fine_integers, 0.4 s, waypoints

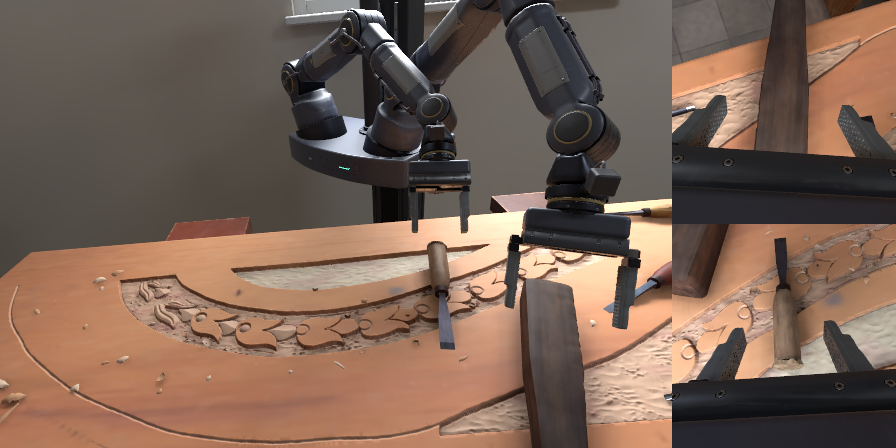R 349 459 888, 58 41 -71, 58 -82 0, 76. L 454 694 900, 56 22 -80, 36 -93 0, 110. Camera 894 757 1252, -60 -63 -50, -69 72 -8
34882,45908,88833,-25813,-8158,-10663,7600,45443,69414,89978,-28262,-5306,-9387,11000

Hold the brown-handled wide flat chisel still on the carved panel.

35321,46275,88053,-25642,-8215,-10648,7600,45568,69425,89633,-28190,-5227,-9551,11000
